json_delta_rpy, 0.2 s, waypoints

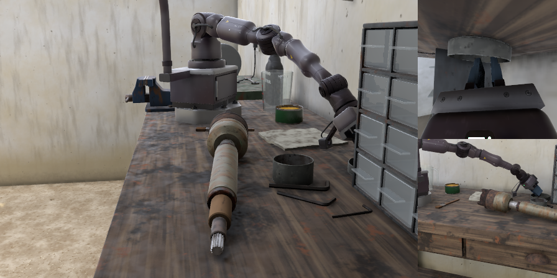R 583 -397 917, 59 -41 -70, 39 90 -20, 16. Camera 626 -1290 1169, -42 87 -25, 90 43 -2

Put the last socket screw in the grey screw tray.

{"arm": {"position": {"x": -5.9, "y": 5.0, "z": 15.3}, "rotation": {"roll": 1.1, "pitch": 1.5, "yaw": 0.0}}}
